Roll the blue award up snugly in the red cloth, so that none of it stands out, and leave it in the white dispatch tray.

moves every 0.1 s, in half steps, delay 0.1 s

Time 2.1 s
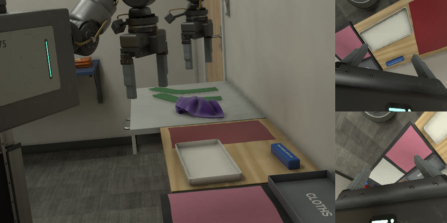C514 R486556504500600500555500583110e432463478 L522558601500600500555500583110e487471652

B474501457
B483501471
L503502501 B491501485
R505502502 L502502503
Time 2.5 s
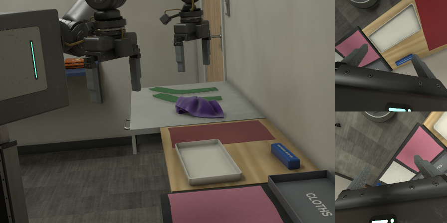C514 R472555499500600500564500577110e412463479 L518558591500600500564500577110e490471645

L503502501
R503500501
hold
hold
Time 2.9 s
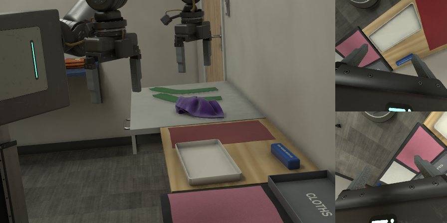C514 R472556499500600500564500577110e411463480 L519559591500600500564500577110e490471644

hold
hold
hold
R500502500 L500502500
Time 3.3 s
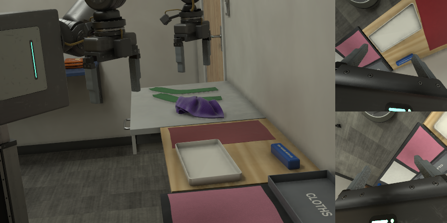C514 R472556499500600500564500576110e411463480 L518559591500600500564500577110e490471644

R500510500e500510500 L500510500e500510500
R497524499e500524500 L497522499e500524500
R500538500e500538500 L500538500e500538500
R500550500e502546499 L500550500e503548501
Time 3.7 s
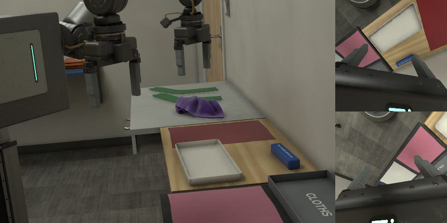C514 R472559499500600500564500576110e411465480 L518562591500600500564500577110e490473644

R502554499e503550498 L500554500e504550500
R500552500e503548498 L500552500e503548501
R500546500e502546499 L500546500e502544499
R498542501e500544500 L500542500e500544500
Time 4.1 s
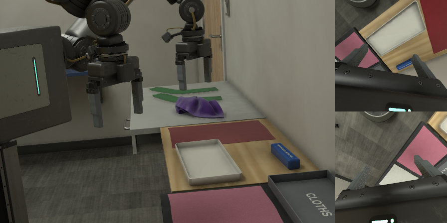C514 R472570499500600500564500576110e412475479 L518573591500600500564500577110e491483644

R500540500e498542501 L500540500e498544501
R500544500e498544501 L500544500e498544501
R499544498e498544501 L499544498e498544501
R499544498e500546500 L497544499e500546500
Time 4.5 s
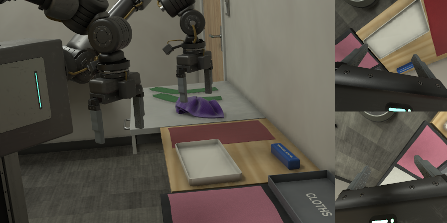C514 R472578499500600500564500576110e412484479 L518582591500600500564500577110e491492644

R500540500e498544501 L498540501e498544501
R498534501e497540502 L500534500e496540500
R498520501e495528503 L500520500e495526498
hold
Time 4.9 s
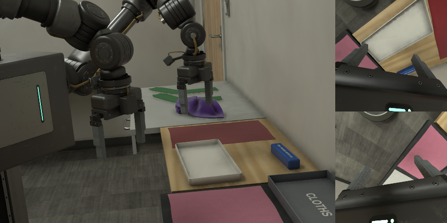C514 R472586499500600500564500576110e412493480 L518589591500600500564500577110e491501644

hold
hold
hold
hold
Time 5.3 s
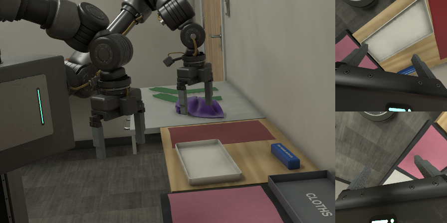C514 R472586499500600500564500576110e411494480 L518589591500600500564500577110e490502644

R500502500 L531514501502510499460
L561528502501522497500
L592540504503532496500
L609546506502536495500
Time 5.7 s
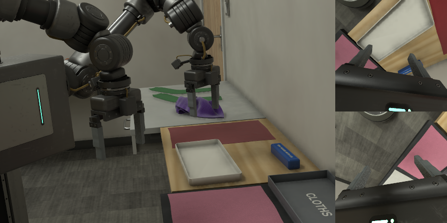C514 R472586499500600500564500576110e411494480 L526593591501600500572499570083e493503642

L619550507503540494500
L620550506503540494500
L620550506503542494500
L620550506502542492500
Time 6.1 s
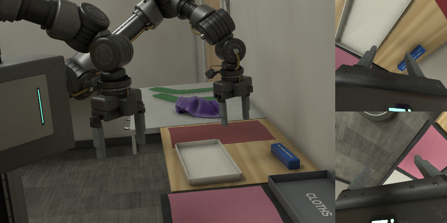C514 R472586499500600500564500576110e411494480 L549603592504600502588496548070e502508632

L619550507502540492500
L615548504502538492500
L598540503502534495500
L577530503502528495500
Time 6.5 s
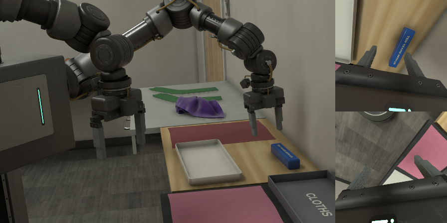C514 R472587499500600500564500576110e411494480 L573613593508600502597492522070e512516619

L542516502
hold
L502498499499502498500
hold
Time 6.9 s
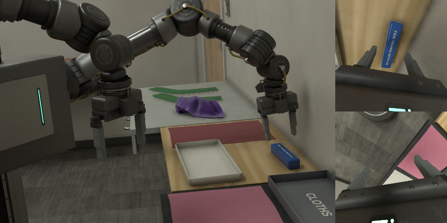C514 R472587499500600500564500576110e411494480 L580616594510599501599490513070e516522613

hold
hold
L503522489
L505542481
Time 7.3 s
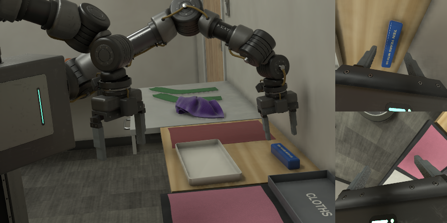C514 R472587499500600500564500576110e411494480 L581616594510599501599490512070e516521613

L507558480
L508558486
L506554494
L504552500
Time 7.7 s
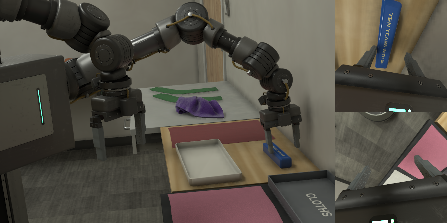C514 R472586499500600500564500576110e411494480 L582625590510600501599490513070e519528609

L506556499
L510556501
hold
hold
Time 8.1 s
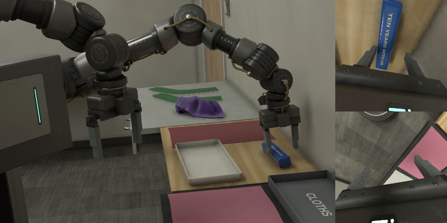C514 R470586499501600500564500577110e412494480 L580626590507600501599493512071e520530607

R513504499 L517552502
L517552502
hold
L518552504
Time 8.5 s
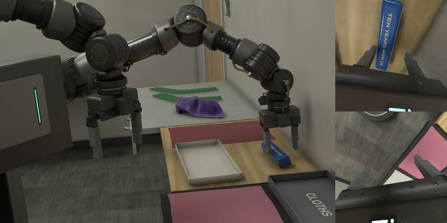C514 R470586499501600500564500577110e411494480 L580626590506600501599494513071e521531607

hold
L516536505501498490500
hold
L497494502
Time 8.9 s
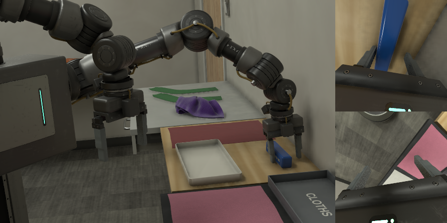C514 R473587499500600500565500576110e411494480 L583633590508600501599492512070e521533607

R498498501
L498500505499500503500
R504502503 L484502516498502513500
L471498521497502520500
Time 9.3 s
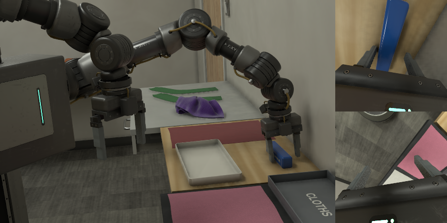C514 R472586499500600500565500576110e411494480 L582633591508600501599492513070e521532608

L477496513
R496500497 L492498502498502505500
L499502498
hold
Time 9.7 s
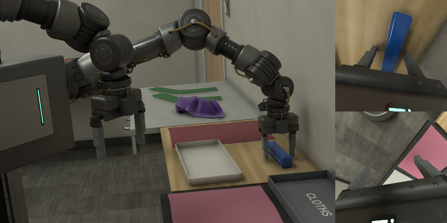C514 R472586499500600500564500576110e411494480 L578632593501600500599500511070e521533609

hold
hold
L500498500500500500460
L500500500500500500460
L500500500500500500460
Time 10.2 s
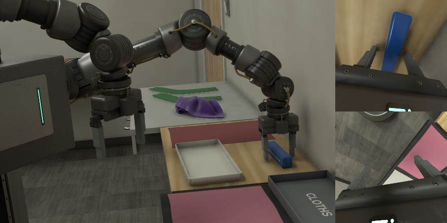C514 R472586499500600500564500576110e411494480 L578632593500600500599500511068e521533610

L499500498500500500460
L499500498500500500461
hold
L500492500
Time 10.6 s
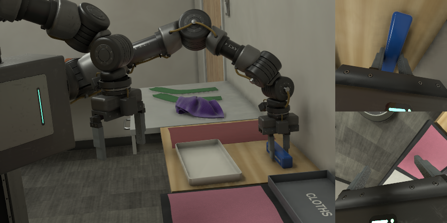C514 R472586499500600500564500576110e411494480 L578632593500600499599500511032e521533609

L498466501
L496440509
L484432532
L469446563
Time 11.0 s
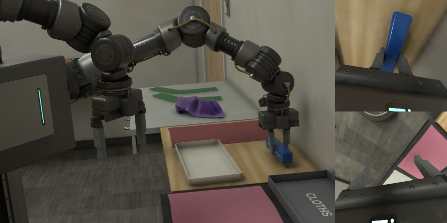C514 R472587499500600500564500576110e411494480 L578627594500600499599500511032e520529610

L456470593501502502500
L450490608
L447500614501502502500
L446500613
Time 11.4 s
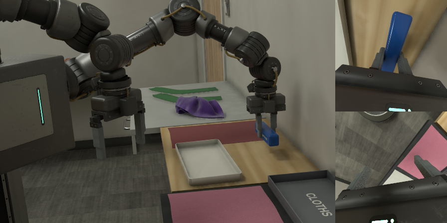C514 R472586499500600500564500576110e411494480 L571620610500600500599500510032e513522625

L444498616502502499500e450488590
L445496615502502499500
L444496616
L445498615501502502500
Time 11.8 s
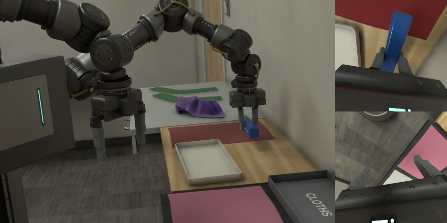C514 R472586499500600500564500576110e411494480 L560620633501600500600500509032e504520644

L445498615501504502500
L449498613
L448502612e452492545
L454514597e464498534
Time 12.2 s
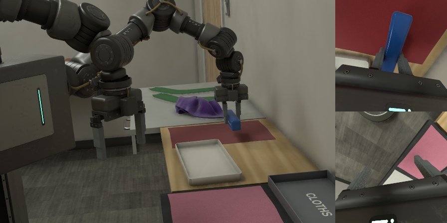C514 R472586499500600500564500576110e411494480 L550620656500600500600500507032e493520658

L471538560502502499500
L489556525
L498554505
L501536502
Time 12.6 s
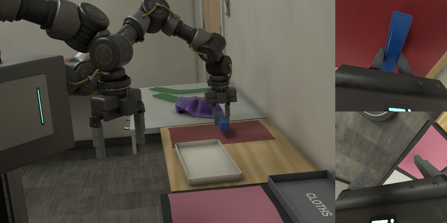C514 R472586499500600500564500576110e411494480 L543627670500600500600500506032e489523664

L499516498
hold
hold
hold
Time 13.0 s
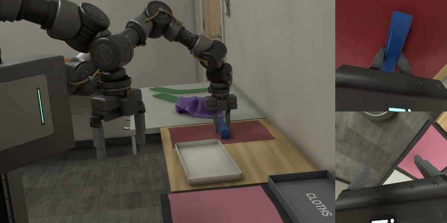C514 R472586499500600500564500576110e411494480 L543632670500600500600500506032e490526665

L500498500500500500512
hold
hold
hold
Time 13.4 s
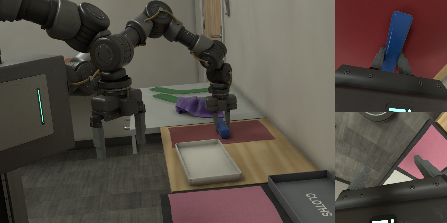C514 R472586499500600500564500576110e411494480 L543632670500600500600500506035e490526665

hold
L500476500
L503442498
L538436502
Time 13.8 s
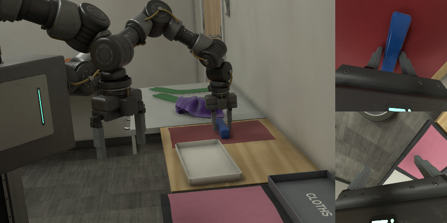C514 R472587499500600500564500576110e411494480 L543629670500600500600500506044e490525665

L583462504
L605496508
L602512507
L589514507
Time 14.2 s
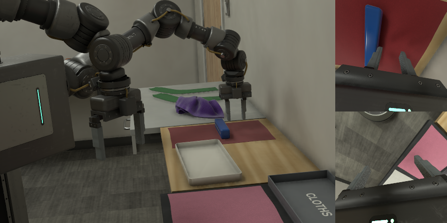C514 R472587499500600500564500576110e411494480 L559623671500600500600500506044e498526657

L581520505
L575534504e559574442
L564550503e545578457
L537554505500500500500
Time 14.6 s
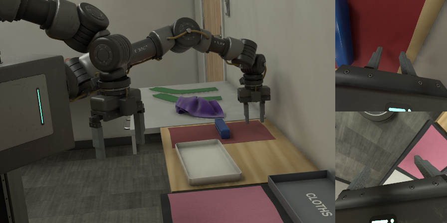C514 R472586499500600500564500576110e411494480 L575628672500600500600500506044e512539644

L514544504
L503522501
L497510499
hold
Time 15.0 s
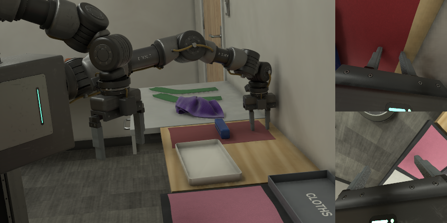C514 R472586499500600500564500576110e411494480 L578634672500600500600500506043e515549641

hold
L500508500500500500460
L498504501500500500490
L498504501500500500490
L496504500500500500490
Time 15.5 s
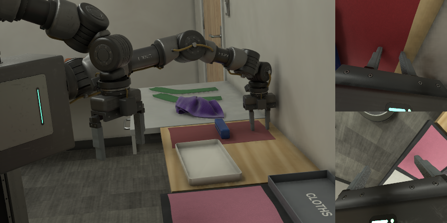C514 R472586499500600500564500576110e411494480 L578634672500600500600500506043e515548641

L496502500500500500490
L498502501500500500490
L498502501500500500490
L498502501500500500490
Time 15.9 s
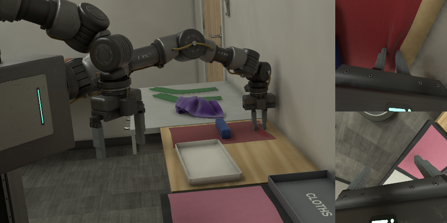C514 R472586499500600500564500576110e411494480 L578634672500600500600500506024e515548642

L498502501500500500491
L500502500500500500493
hold
L498502501500500500495
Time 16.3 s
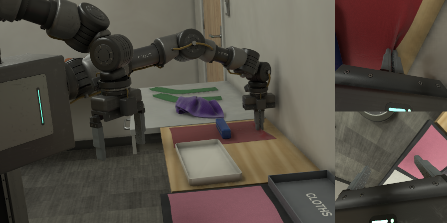C514 R472586499500600500564500576110e411494480 L578634672500600500600500506004e515548642

hold
hold
L491478500502500495500
L482452501502500487500
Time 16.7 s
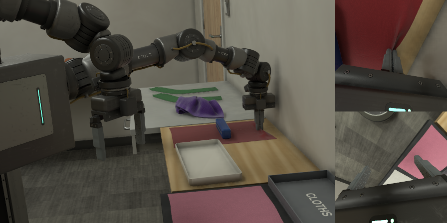C514 R472586499500600500564500576110e411494480 L578634672500600500600500506002e515547642

L473434497502500483500
L466434496502500483500
L466438496502500483500e438418541
L461440496501500481500e427414538
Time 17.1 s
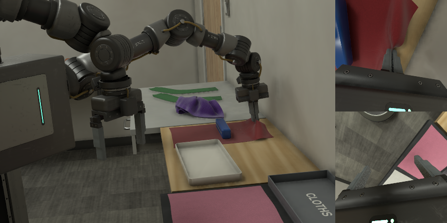C514 R472586499500600500564500576110e411494480 L573623672511599501599489506002e506531650

L446436498500500479500e411410541
L429440496501500477500
L414450493501500474500
L404470492500500472500
